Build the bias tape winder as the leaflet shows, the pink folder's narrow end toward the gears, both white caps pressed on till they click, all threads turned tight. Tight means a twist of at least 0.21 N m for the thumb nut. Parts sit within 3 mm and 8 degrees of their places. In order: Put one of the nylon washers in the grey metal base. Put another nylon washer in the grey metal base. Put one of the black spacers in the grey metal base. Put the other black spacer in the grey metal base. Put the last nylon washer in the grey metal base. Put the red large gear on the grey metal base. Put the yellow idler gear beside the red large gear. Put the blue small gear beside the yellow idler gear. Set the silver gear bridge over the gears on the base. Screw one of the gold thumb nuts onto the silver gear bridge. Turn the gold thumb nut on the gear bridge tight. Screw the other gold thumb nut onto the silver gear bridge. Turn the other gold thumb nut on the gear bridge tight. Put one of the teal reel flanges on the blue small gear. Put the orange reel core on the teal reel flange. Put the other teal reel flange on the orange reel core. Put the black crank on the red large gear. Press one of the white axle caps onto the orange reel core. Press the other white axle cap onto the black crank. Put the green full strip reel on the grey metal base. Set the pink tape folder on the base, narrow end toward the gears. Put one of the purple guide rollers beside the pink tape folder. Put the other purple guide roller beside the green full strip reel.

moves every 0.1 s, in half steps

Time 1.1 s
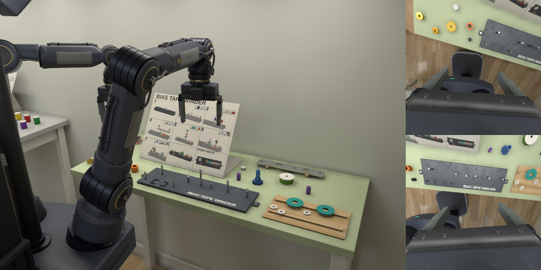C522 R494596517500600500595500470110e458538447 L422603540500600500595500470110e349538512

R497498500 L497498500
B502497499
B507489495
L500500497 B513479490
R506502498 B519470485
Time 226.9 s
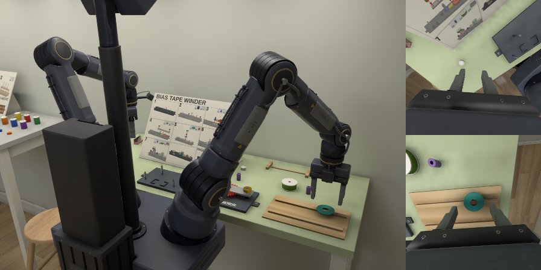C522 R593654489500600500588500452072e539545462 L423631582500600500528500404036e381540525

hold
hold
L501500497
hold
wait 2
R499518498
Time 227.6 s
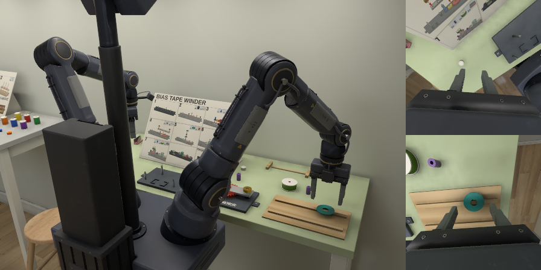C522 R593654489500600500588500452072e539545462 L423631582500600500528500404036e381540525

R499536498
R499540498
R499534498
R497520499
hold
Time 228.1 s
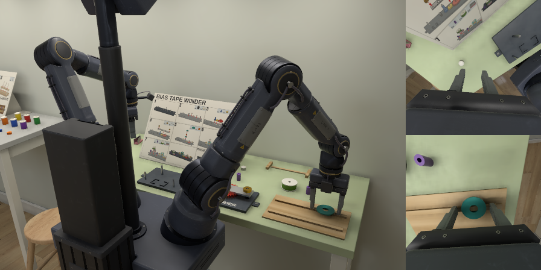C522 R593663489499600500588500452072e544548465 L423631582500600500528500404036e381540525

hold
R499498498502500499478
hold
hold
hold
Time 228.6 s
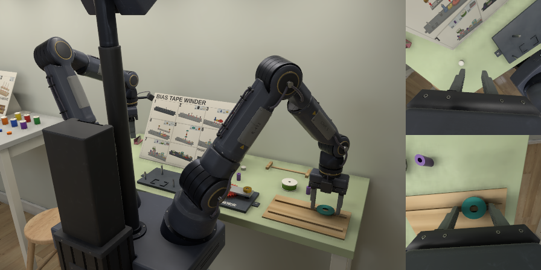C522 R593663489500600500588500452060e544548465 L423631582500600500528500404036e381540525

hold
hold
hold
R499498498500500500493
R499498498500500500504
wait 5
R494480501
R487462505
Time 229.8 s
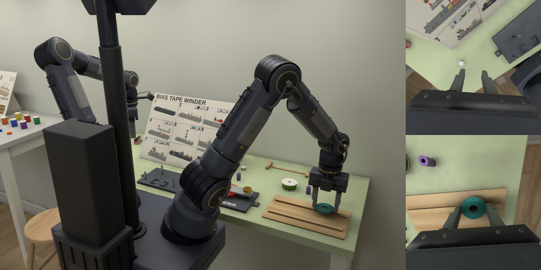C522 R592660490500600501588500452055e543547464 L423631582500600500528500404036e381540525

R464454513
R438458525
R420466533
R411476538
R405480539
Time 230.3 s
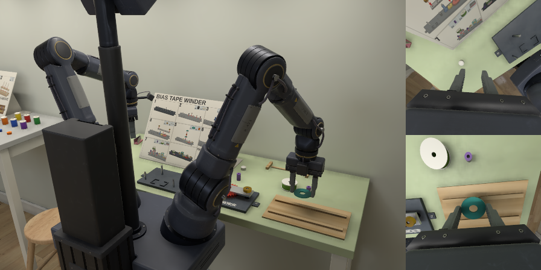C522 R576652497500600500588500452055e532541458 L423632582500600500528500404036e381540525

R407482538
R407482538
R405482539
R405484539
R405482539
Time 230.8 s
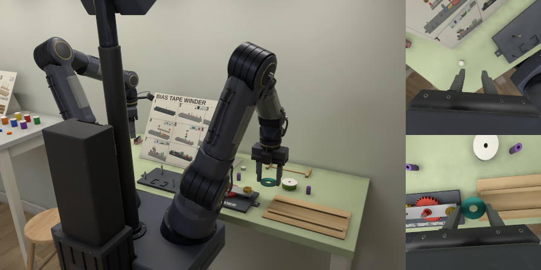C522 R550647508500600500588500452055e525539452 L423632582500600500528500404036e381540525

R407482538
R406484541
R407484538
R405482539
R406482541
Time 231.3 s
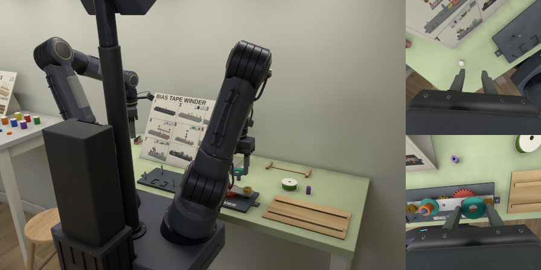C522 R521642520501600500588500452055e524538456 L423632582500600500528500404036e381540525

R406484541
R405484539
R410484536
R420490533
R433500528
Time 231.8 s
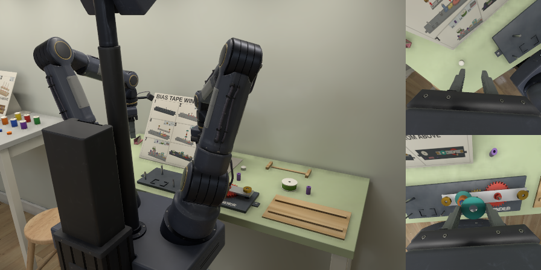C522 R498639531500600500588500452055e520537467 L423632582500600500528500404036e381540525

R452514520
R474524510500500500500
R488516502
hold
hold
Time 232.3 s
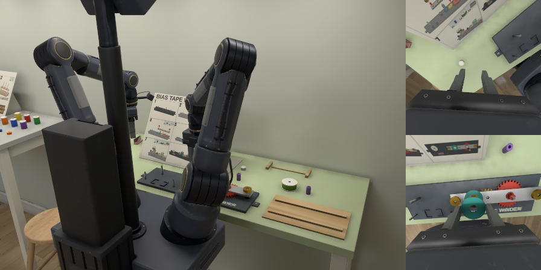C522 R492642533500600500588500452055e518538475 L423632582500600500528500404036e381540525

hold
hold
hold
R503500496
hold
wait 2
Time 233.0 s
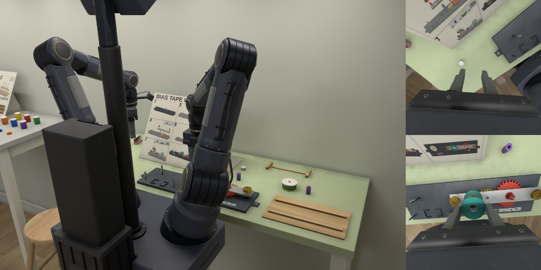C522 R492642533500600500588500452055e518538475 L423632582500600500528500404036e381540525

R499512498
R499524498
R501526497
R501522497
R499516498
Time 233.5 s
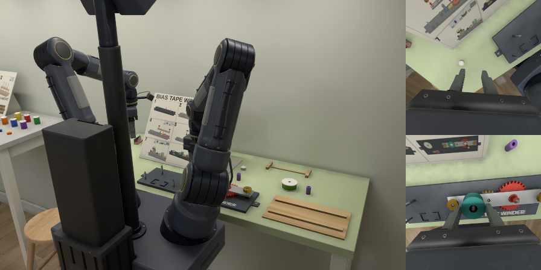C522 R492648533500600500588500452055e517539478 L423632582500600500528500404036e381540525

R499512498
hold
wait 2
R501500497500500500510
hold
hold
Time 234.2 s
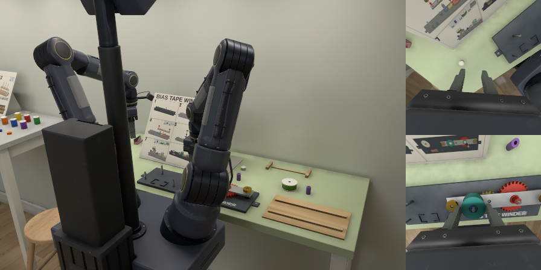C522 R492650533500600500588500452055e517539480 L423632582500600500528500404036e381540525

hold
hold
hold
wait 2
R501476497 L495504519501492497507
R504456495 L487508543502484495500
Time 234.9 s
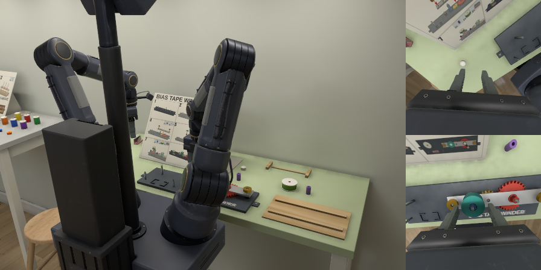C522 R493646533500600500588500452065e517539478 L422632586501600500532500405036e381540526

R527450487 L478514572501476493500e471530559
R555456476 L472518593501470493500e465542574
R577468466 L471520601502466492500e470546574
R591478459 L473518604504466491500
R597486456 L477518604504468491500
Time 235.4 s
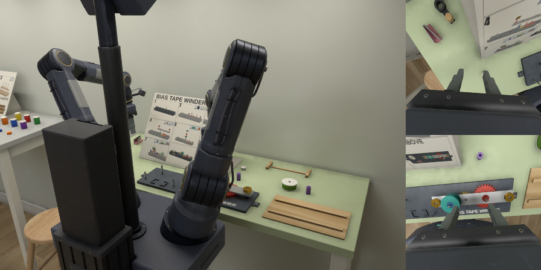C522 R511637525500600500588500452065e522538461 L415637612509600502557497418043e373551545

R597490456 L485520604505470493500
R599492456 L505522605505476493500
R599492456 L527520602504482495500
R599490456 L551520595504490498500
R598490457 L565520585
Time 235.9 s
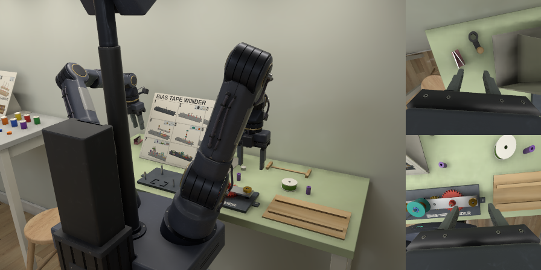C522 R538635514500600500588500452065e523538447 L421644640513599506570495429043e377567566

R598490457 L565520572503498501500
R599490457 L560524563e553560560
R599490456 L543530545e540550544
R596492458 L525530525
R597492456 L512518509
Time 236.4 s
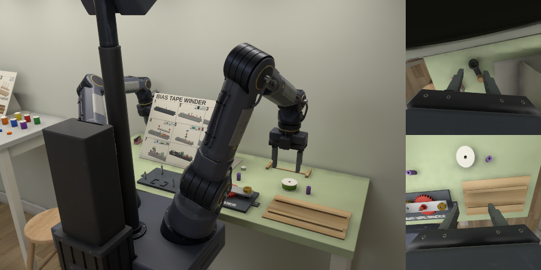C522 R562633504500600500588500452065e523539446 L432651652513599507571496430043e389580580

R591490459
R573492467
R549496477
R527496487
R509498495
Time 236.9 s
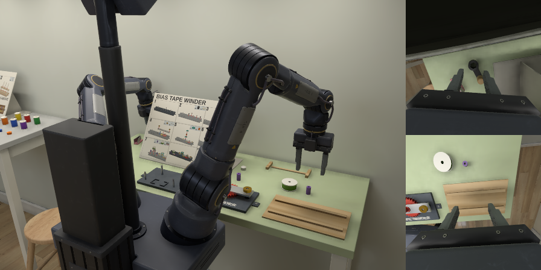C522 R580631496500600500588500452065e526539450 L433652653513599507571496430043e389581580

hold
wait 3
R497498499
hold
hold
hold
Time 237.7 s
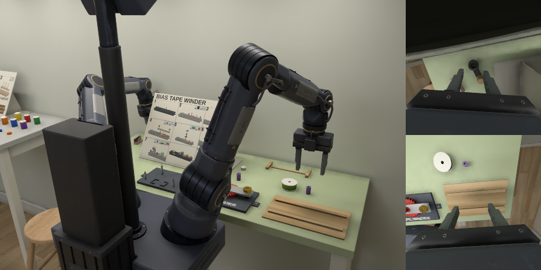C522 R580631496500600500588500452065e526539450 L433652653513599507571496430043e389581580

L503516501
L505534502500498500500
R500500500 L505540502
L504536503
L504536503
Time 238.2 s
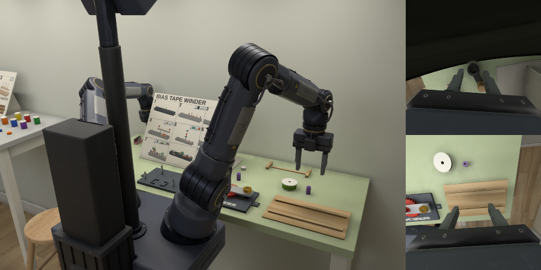C522 R580631496500600500588500452065e526539450 L434660653512599507572496430043e390584582

L503530501
L502518499
hold
hold
L499496498500500500473
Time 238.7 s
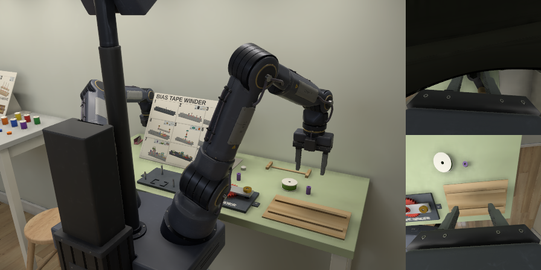C522 R580631496500600500588500452065e526539450 L434665654512599507572496430043e391587583

hold
L501498497
hold
hold
hold
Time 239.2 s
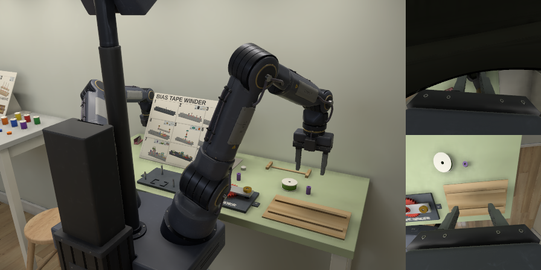C522 R580631496500600500588500452065e526539450 L435665654512599507571496430027e391586583

hold
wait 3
L497476499
L492454498
L468446492500498500500
L441452485
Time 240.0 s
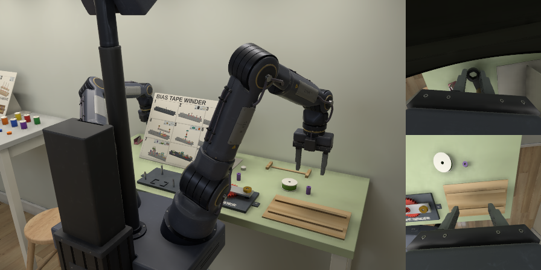C522 R580631496500600500588500452065e526539450 L432657653512599507572496431027e389582581

L425468464500498500500e439464460
L421482441500496500500
L426488420500496500500
L439490410500496500500
L445490405500496500500
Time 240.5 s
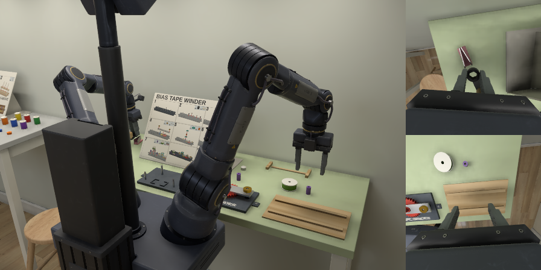C522 R580631496500600500588500452065e526539450 L412652637512599509574497433027e373568565

L449490403498496501500
L455490402498496501500
L464490401500496500500e490446416
L492488399500496500500
L524486402498496501500
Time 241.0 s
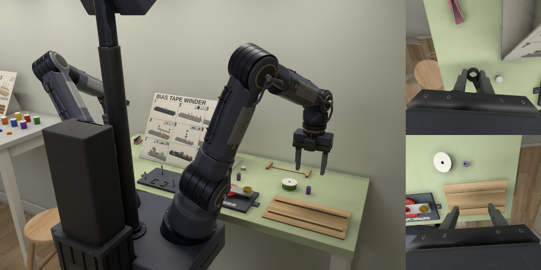C522 R580631496500600500588500452065e526539450 L402650610511599510577497436027e370552542

L556488414498496501500
L576490426500496500500
L586490432500496500500
L585490435499496498500
L586490436499496498500
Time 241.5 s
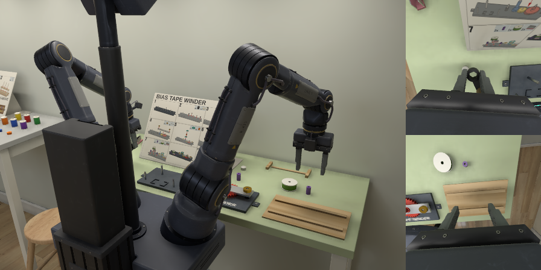C522 R580631496500600500588500452065e526539450 L422647589510599510580498439027e378543532

L586490436
L589490433500496500500
L585490435500496500500e509506525
L586490436500496500500e511510537
L584490437e522512547
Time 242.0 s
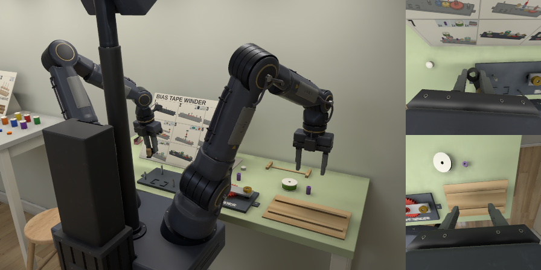C522 R580631496500600500588500452065e526539450 L446644572509599511582499442027e382544537

L588490435499496498500e533514555
L585490435499496498500
L587490434500496500500
L585490435500496500500
L587490434500496500500
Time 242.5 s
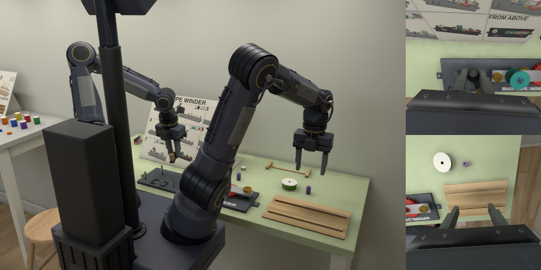C522 R580631496500600500588500452065e526539450 L470642554508599511584499445027e396547551

L587490434500496500500e590516539
L583490436500496500500e593518528
L583490436499496498500e596516513
L587490434499496498500e599516502
L584492437500496500500e599516493
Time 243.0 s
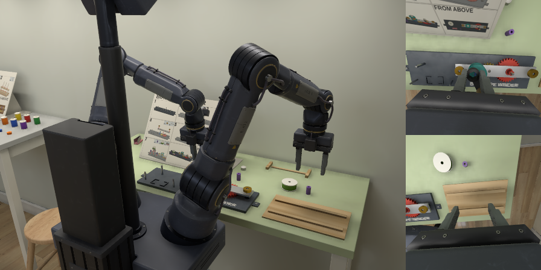C522 R580631496500600500588500452065e526539450 L492640538507599511586500448027e423552557

L581494439e596518483
L578496439502498499500e590518477
L567504447501496497500e577520478
L553514459
L534528474
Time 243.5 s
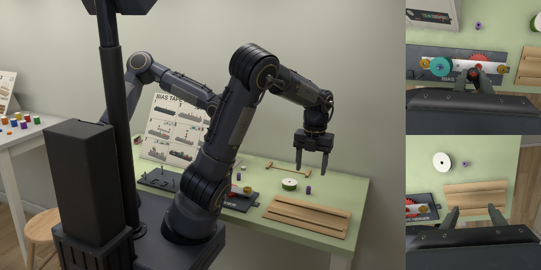C522 R580631496500600500588500452065e526539450 L514641522507599512587500451027e446557551

L516536487500500500500
L503524494
hold
hold
hold
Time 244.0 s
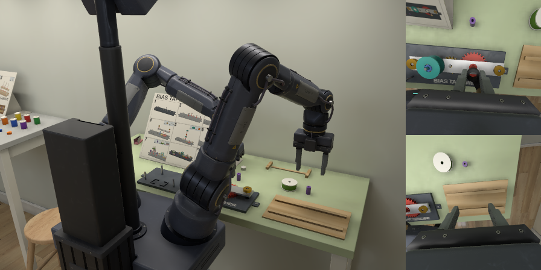C522 R580631496500600500588500452065e526539450 L516646520507599512587500451027e450559551

hold
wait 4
L498510501497494499500
L499522503493492499500
L496524502
L496522502497498499500
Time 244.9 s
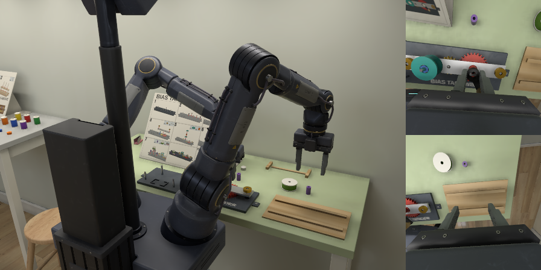C522 R580631496500600500588500452065e526539450 L517649520506599509589499454027e451561552

L497518499500498500500
L497512499
L497506499
L497502499
hold
R497498499
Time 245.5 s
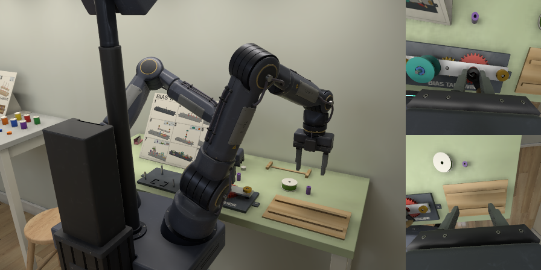C522 R580631496500600500588500452065e526539450 L517652520506599509589499455027e452561552

hold
L499502498
L500500500
L500500500500498500500
L500502500500496500500
L499500498499502498500
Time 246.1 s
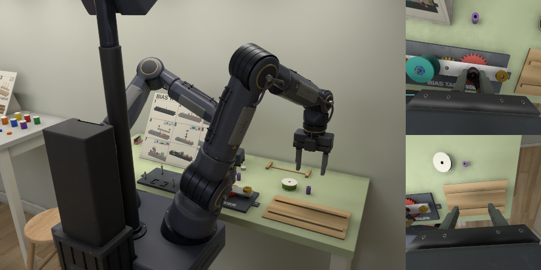C522 R580631496500600500588500452065e526539450 L517652521506599509590499456027e452562552

L499500498499508498500
L497502499
L496504500500498500500e501506506
hold
hold
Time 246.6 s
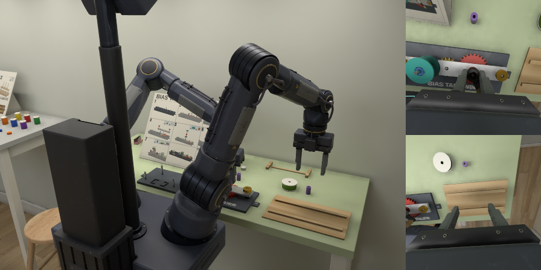C522 R580631496500600500588500452065e526539450 L517652521506599509589498455027e452562552

L495502498
L493502499
L495500498500496500500
L496502497
hold
